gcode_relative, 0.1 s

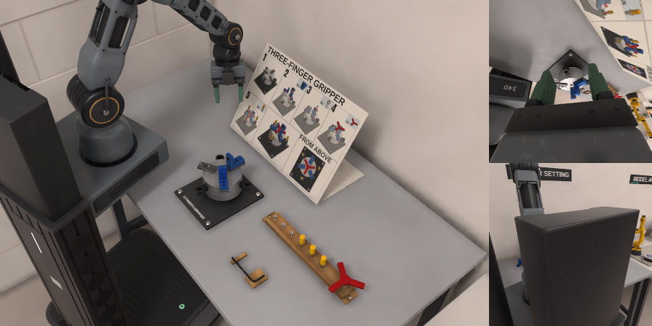R 399 -150 193, -17 -15 -97, 65 -76 1, 56. Base. Camera -525 -938 1162, 55 43 -72, 61 -79 -1

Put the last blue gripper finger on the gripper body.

G91 G1 X20.0 Y17.2 Z-4.0 A-1.5 B1.2 C8.0 S55.7
